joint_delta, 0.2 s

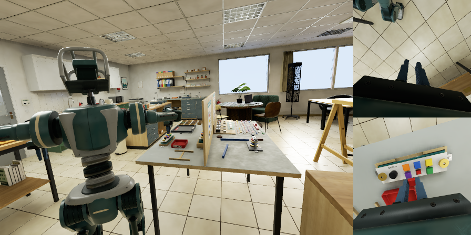R joints 74 61 -71 63 -99 91 126, 514 -503 92, 0 0 -100, 83 -56 -1, 18. L joints 72 94 -76 130 -92 86 37, 302 380 112, 0 0 -100, -2 100 0, 19. Torso joints 412. Base. Camera -848 -171 492, 94 -29 -19, -30 -95 -7

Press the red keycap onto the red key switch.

R500503501506500500503482 L500503500502500498499500 B510497503
